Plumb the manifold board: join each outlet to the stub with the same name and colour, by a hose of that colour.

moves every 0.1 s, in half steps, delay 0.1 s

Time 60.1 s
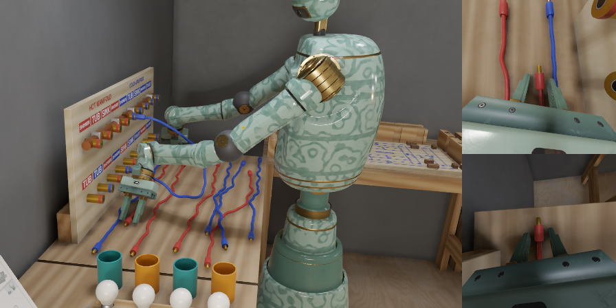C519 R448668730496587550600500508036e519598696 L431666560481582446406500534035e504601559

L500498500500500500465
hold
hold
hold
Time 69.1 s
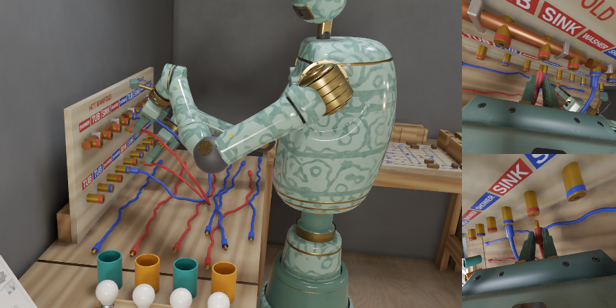C519 R436644623446578469509543590015e535618639 L432600584445579527510474596015e493593514

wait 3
R500498498
hold
R502498500
R502498500
hold
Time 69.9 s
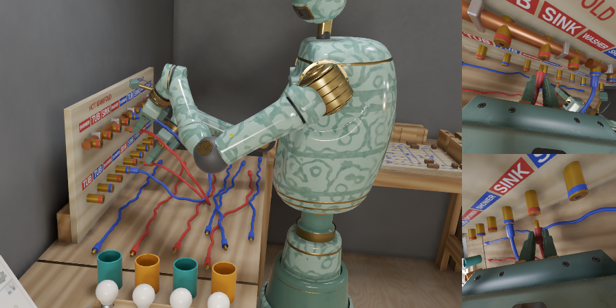C519 R436644623446578469509542590015e535618639 L432600584445579527510474596015e493593514

hold
R498498500 L500498502
R496496500 L496498502500498502500
R494496501 L492496503500498504500
R492498501500502502500 L488496501501498506500
R488498501 L486498501
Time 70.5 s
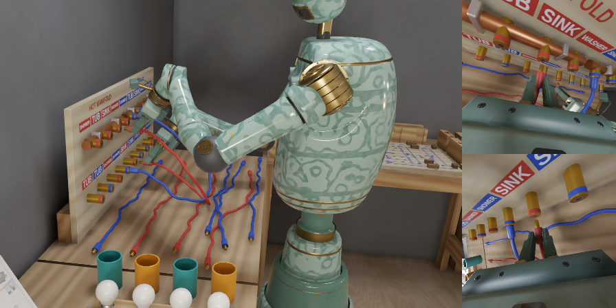C519 R435644623446578469509542590015e534618639 L431600585443578527510474596015e493593515

R486500499 L484500501
R484502501 L484502501
R484502501 L484500501
R482500502 L480500502
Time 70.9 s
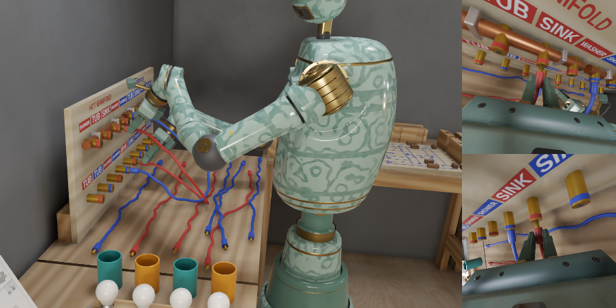C519 R432644623446578469509542590015e532617639 L428600585443577526510474596015e492592515

R476500502 L476500502
R470500505 L470500503
R468500507 L470500501
R463500507 L462502501
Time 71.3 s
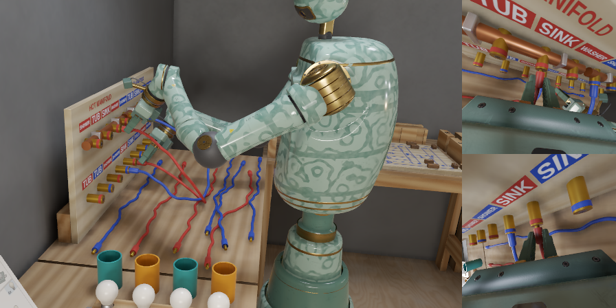C519 R430644623447579469509542590015e528614640 L426600585444578527510474596015e491590517

R461502508 L458502502
R465502507
R468502507 L470502501
R480502506 L484502501
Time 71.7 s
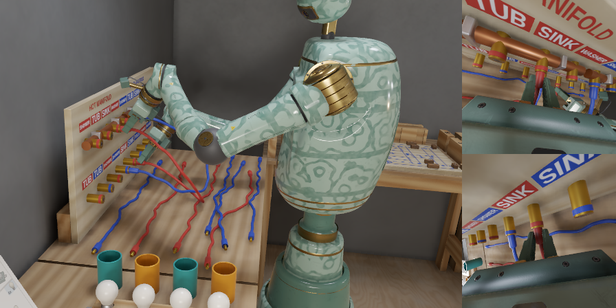C519 R429644623449580468509542590015e527613640 L425600585445579527510474596015e491589517

R492502503 L496502500
R500500500 L502500500
R504500500 L504500500
R504500500 L504500500
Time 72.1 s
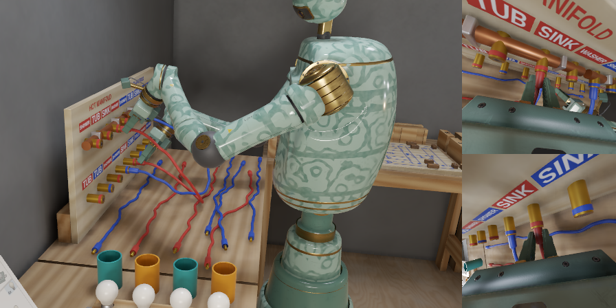C519 R429644623447578468509542590015e529615640 L425600585443578527510474596015e491591516

hold
hold
R504500500500500500517 L504500500500500502517
hold
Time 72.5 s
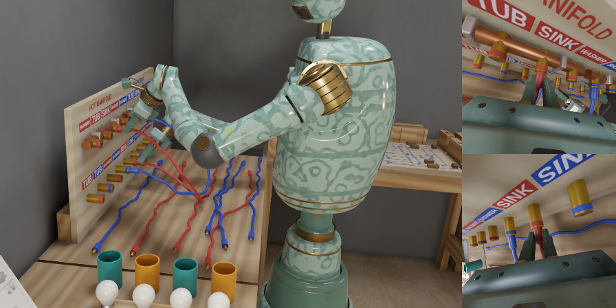C519 R429644623446578469509543590015e530615640 L425600585442577527510474596015e492591516

hold
L502498500
R500496502500502502500 L504494498
R502490504503504506500 L510484495
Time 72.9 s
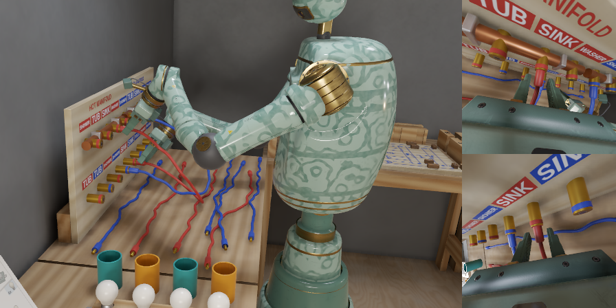C519 R430644623446578469509543590032e530615640 L426600585442577527510474596032e492591516

R509484511503508512500 L517474486500500500504
R512478521504514518500 L522464472
R514480539508520517500 L520476450498496498506
R513490559509526511500 L509504423496488498500
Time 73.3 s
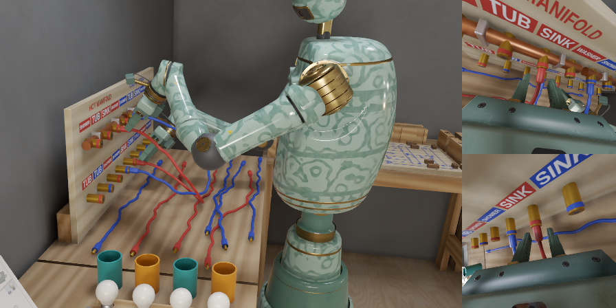C519 R431641627437573475513541590032e537619640 L429594581442577527510474596042e492591512

R513506577511528505505 L499538406494476497506
R514520591512530501500 L495566398491464495500
R517528599512534497506 L495582398489456493500e528528457
R518530605514538495500 L495588400487452493500
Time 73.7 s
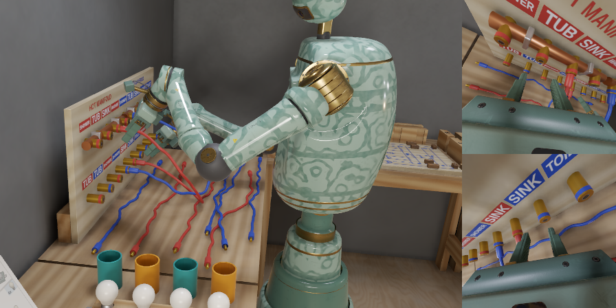C519 R433642641431572492527535590037e541621641 L429602564441579514494478597048e496595504

R521530602515540491505 L491594406485452493500
R525528602515544487500 L488602415485452493500
R527528600515548485500 L487606423488450495500
R527526600517550484500 L488608431488450495500e509514515
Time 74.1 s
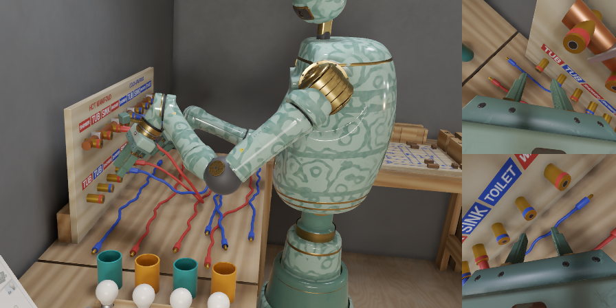C519 R439649665440577522557522579048e541621642 L426625542446582483456489589048e502602500

R526524590517550484500 L488606435488454495500e502506520
R523518576517548486500 L488602437489460495500e498502524
R519512551515542487500 L491584451491470495500e496500522
R512506527511534489500 L493556467496484498500
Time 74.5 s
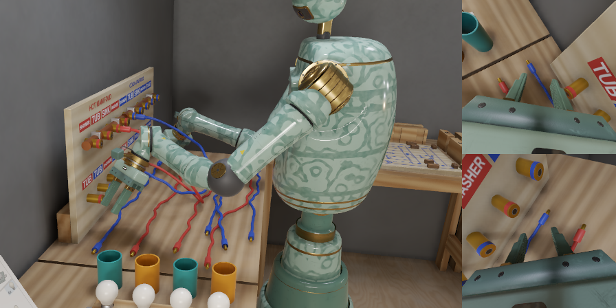C519 R444654682460578549582506557048e535618640 L423647528458582460429499571048e502603504

R507502509507524493500 L497530484498494500500
R502498502504512496500 L499510494500498500500
R502498500
L500498502
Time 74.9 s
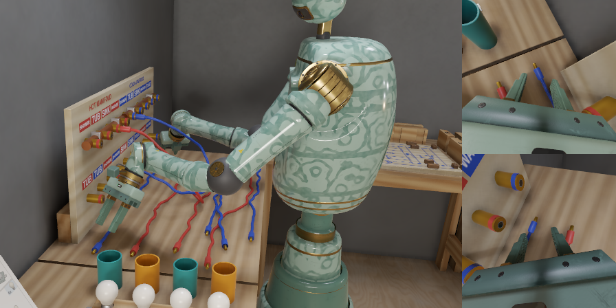C519 R445654685472577558589500545048e531616638 L423653525461582457426500567048e502603505

hold
hold
hold
R494510499496498498500 L496508496500498500500
R486522497492498497500 L491520491
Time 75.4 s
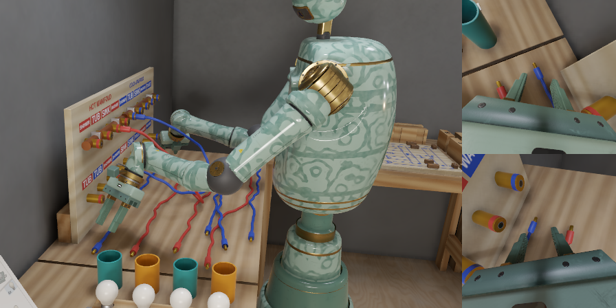C519 R445655685472577557589499545048e531616638 L422653525461582457426500567048e502603505

R478534500489498495500 L487534487500498500500
R474540500490498497500 L483542486
R478538504 L485540485
R484532505 L489532487
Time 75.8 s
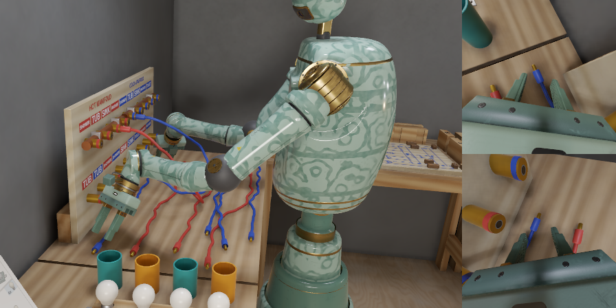C519 R440662684473581551589500546048e525612641 L419661522462582456425500566048e500601508

R491524507 L493524491502500500500
R497518506 L495518492
R498510504 L498510496
R500504502 L500504500
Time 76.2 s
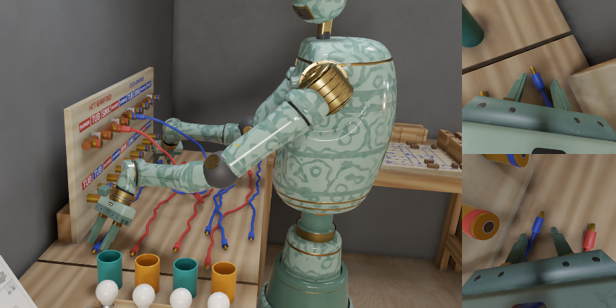C519 R439667686473581551589500546048e523610643 L418665521462582457425500566048e499600510

hold
hold
R500500500500500498500 L500500500500500500460
L500500500500500500460
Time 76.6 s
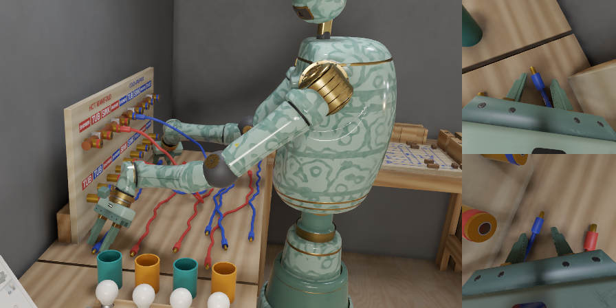C519 R439668686473582551589500546048e523610644 L417666521462582457425500566033e499600510

L500498500500500500467
hold
hold
R502498500500500500460
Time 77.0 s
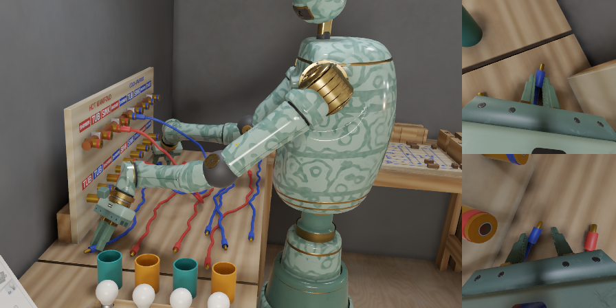C519 R439668686474582551589500546048e523610644 L417666521462582457425500566015e499600510

R502498500500500500460
R502500498500500500460
hold
hold
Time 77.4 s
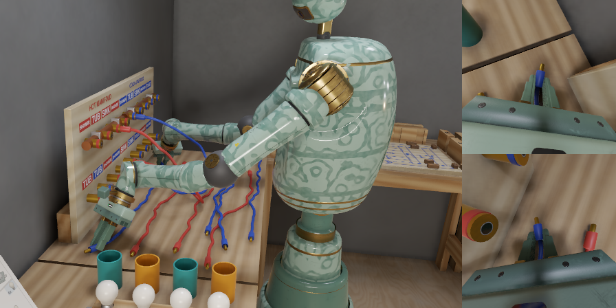C519 R439667686474582551589500546016e523610643 L417666521462582457425500566015e499600510

hold
R502502500500500500517
R502500500
R502490496
R505478493
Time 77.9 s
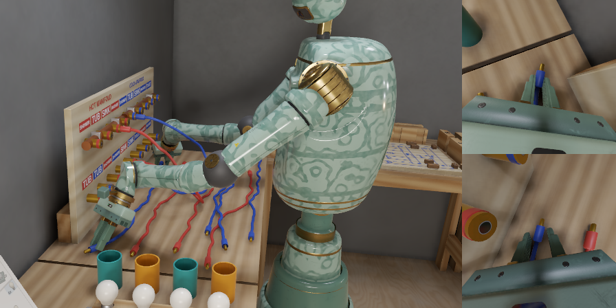C519 R439667686474582551589500546033e523610643 L417666521462582457425500566015e499600510

R513462491
R521452490
R527450489
R528456493500500500500
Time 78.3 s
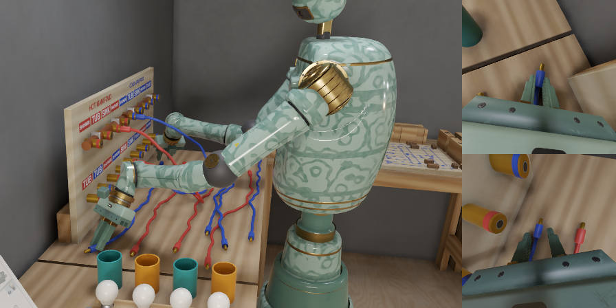C519 R442659684473582551589500546033e526613640 L417666521462582457425500566015e499600510

R520472498
R510486499
R504496500
L502500500
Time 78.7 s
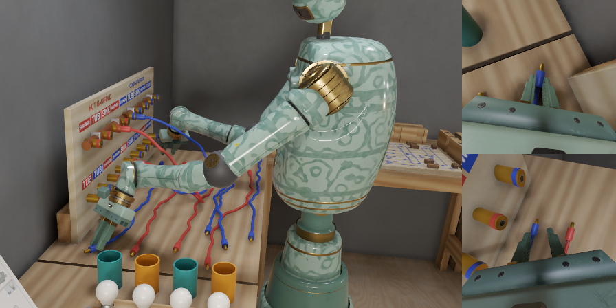C519 R445654683473582551589500546033e529615637 L417666521462582457425500566015e499600510

hold
hold
hold
R494508501500504500509
R488520503500510500500
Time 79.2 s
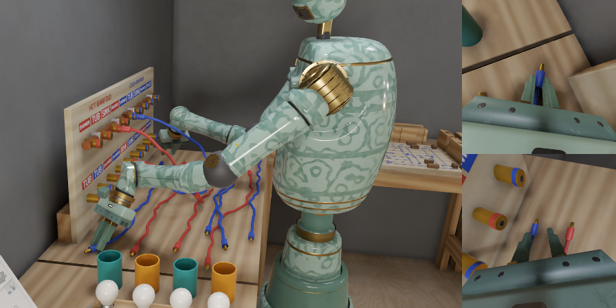C519 R445654683473582551589500546033e529615637 L418666521462582457425500566015e499600510

R480532504498510500500
R474540506498506500500
R479540508500504500500
R487532509
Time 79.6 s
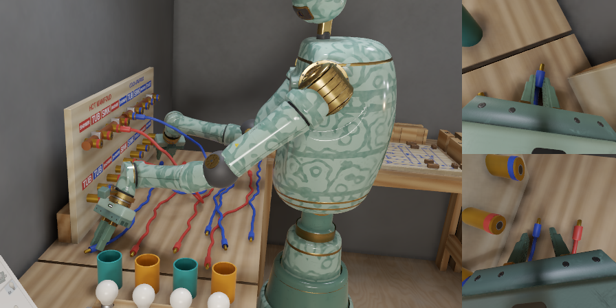C519 R440662684477582552591500540042e523610640 L418666521462582457425500566015e499600510

R493524509
R497518506
R498510504
R500504502
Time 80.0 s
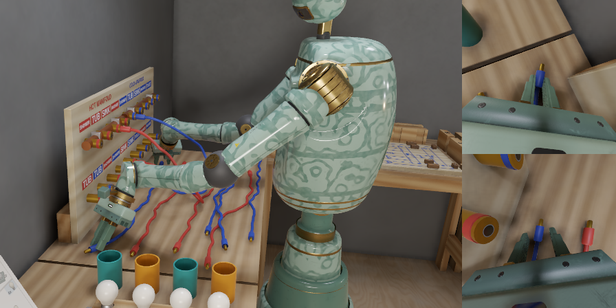C519 R439667686477582553592500540042e521609642 L418666521462582457425500566015e499600510

R500502500
hold
hold
R500498500500500500460
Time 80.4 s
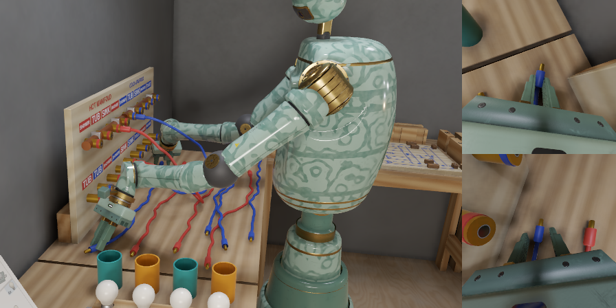C519 R439667686477582553592500540042e521608642 L418666521462582457425500566015e499600510

R500498500500500500460
R500498500500500500464
hold
hold
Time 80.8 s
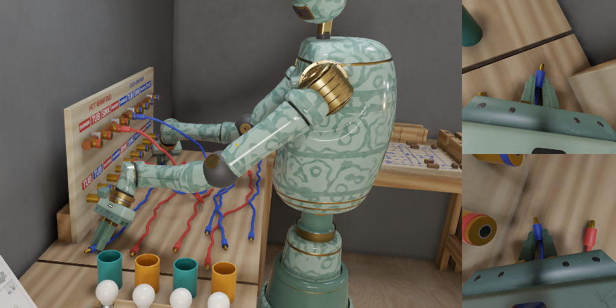C519 R439667686477582553592500540015e521608642 L418666521462582457425500566015e499600510

hold
R502498500500500500518
hold
hold
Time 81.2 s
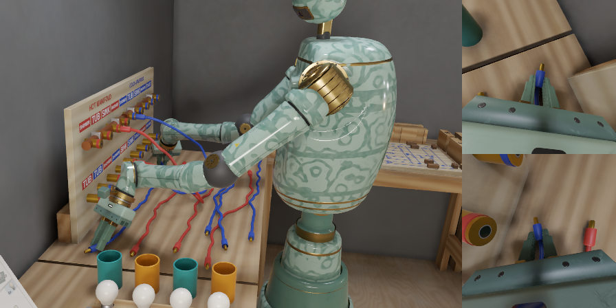C519 R439667686477582553592500540027e521608642 L418666521462582457425500566015e499600510

hold
R502496498
R504486496
R507472489500498502500e515514493
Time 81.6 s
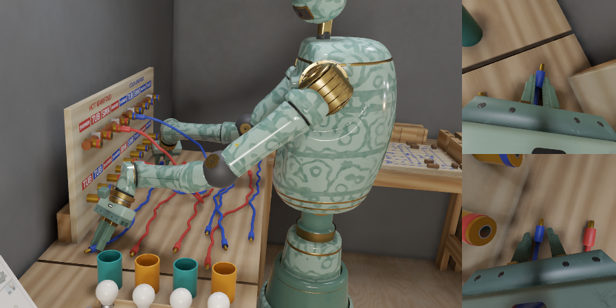C519 R439667686477582553592500540033e521608642 L418666521462582457425500566015e499600510

R514458481e523520484
R522450476
R524452476
R522464480
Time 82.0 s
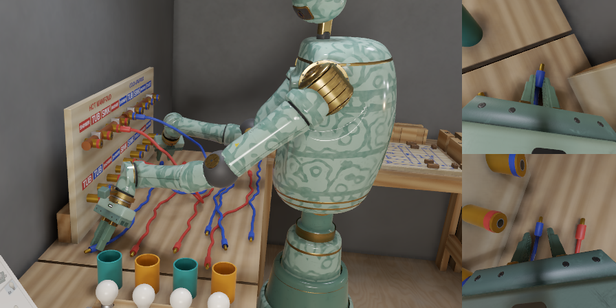C519 R442658682476582552591501541033e526613637 L418666521462582457425500566015e499600510

R515480489
R506490495
R502496500
hold
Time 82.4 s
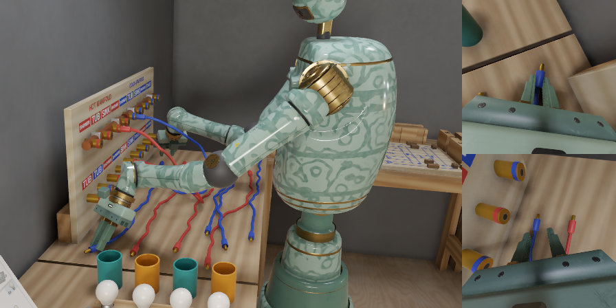C519 R444654679476582552591501541033e528614635 L418666521462582457425500566015e499600510

hold
hold
R494508505500502500509
R489518511500506498500
R482530520
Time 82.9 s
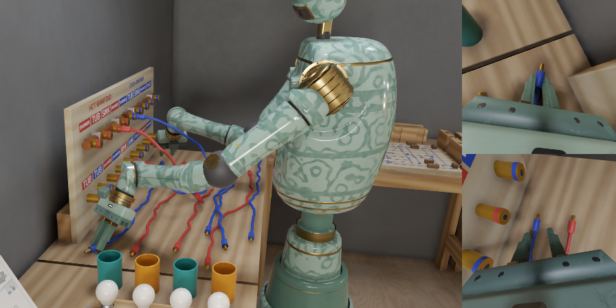C519 R444655680477582553592500540042e526613636 L418666521462582457425500566015e499600510

R478538526
R480540524
R486534519
R491528513
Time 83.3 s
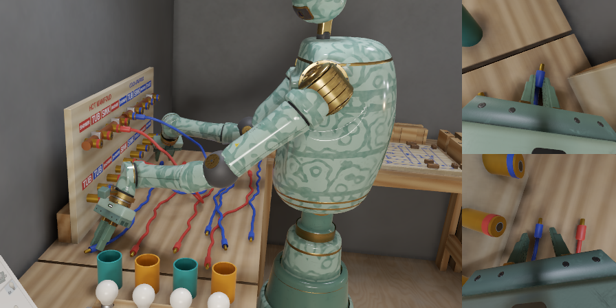C519 R440663685479582553592499538042e521609641 L418666521462582457425500566015e499600510

R495520509
R498514504
R498506502
hold
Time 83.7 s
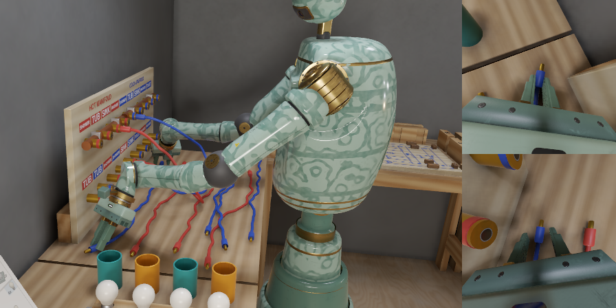C519 R439667687478582553592499538042e520607643 L418666521462582457425500566015e499600510

hold
R502498500500502500460
R502500500500502500460
R500500500500500500472
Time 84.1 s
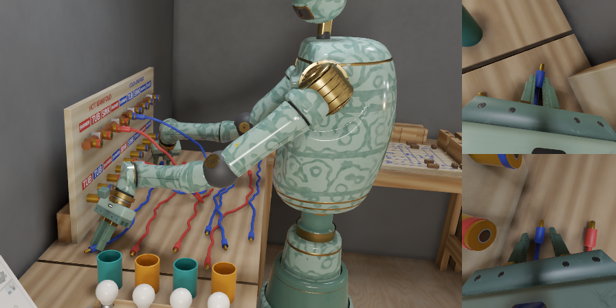C519 R439667687479582553593500538016e520607643 L418666521462582457425500566015e499600510

hold
hold
hold
R504492498 L502492502
R506484495 L504484504
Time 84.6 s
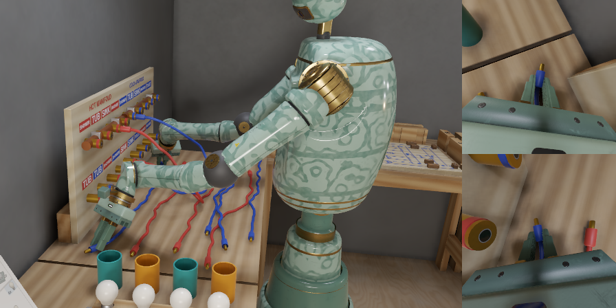C519 R439667687479582553593499538015e520607643 L418666521462582457425500566015e499600510

R507468491500494500500 L511468507500506500500
R511450487500488500500 L515454511502512502500e514508457
R512428481502476500500 L520438518506522503500
R510410475502466500500e537528487 L523428530510534503500
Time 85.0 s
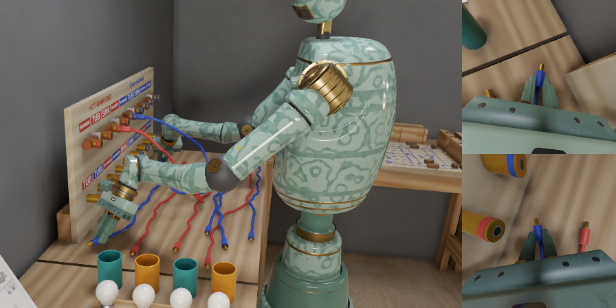C519 R440660684475582551590500544015e525612639 L420658523459582460429498570015e502602502

R505396467502456500500e527520489 L526422548510544503500
R501386462500450500500e513508487 L528420564512548505500
R498380456500448500500e497496484 L527426578514550505500
R498378452502448500500e484488483 L528436586514550503500
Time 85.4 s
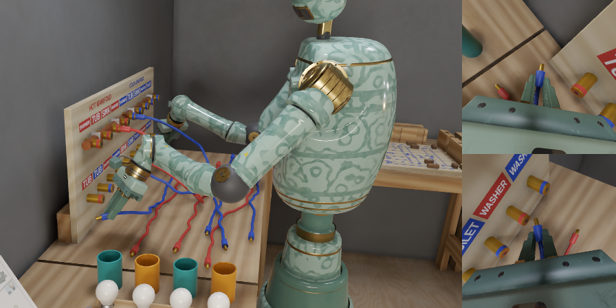C519 R440641679462582543575500567015e529615637 L424644532448583479451491586015e505602493

R501384444502448500500 L525454596512552505500
R506394435502448498500 L521472600512552505500
R513408419500448498500 L517498595512548505500
R518420406500450500500e480482456 L510518583512542503500
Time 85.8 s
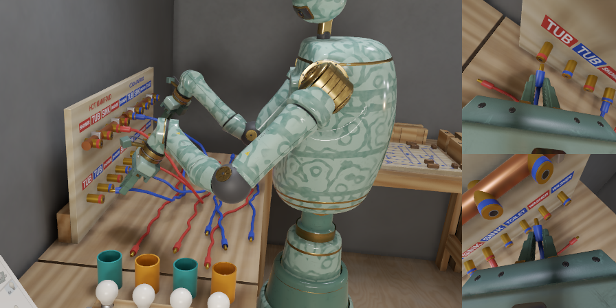C519 R441614665447582524541500591015e524611629 L430634553443581510489480597015e505601490

R513438402500458500500e487486467 L503532560510532503500
R502452411500466500500e486486483 L499534538508522503500
R488472433500478498500e487488493 L496526518
R482490457500488498500 L497516508
